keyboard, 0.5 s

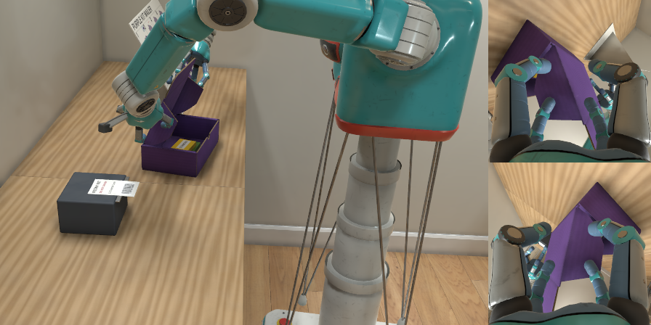R -136 489 1428, -31 71 -63, 93 7 -37, 62, tips 0 -37 123, 38 0 123, 0 38 123, -38 0 123. L -191 494 1176, -3 61 79, -98 -16 9, 62, tips 0 38 123, 38 0 123, 0 -38 123, -38 0 123. Base. Camera 1433, 3 45 89, 100 -6 0

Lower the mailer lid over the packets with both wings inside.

R> a6 f1 s24 i2 q8 l1 x1 L> d5 f2 w26 k2 e9 l1 x1
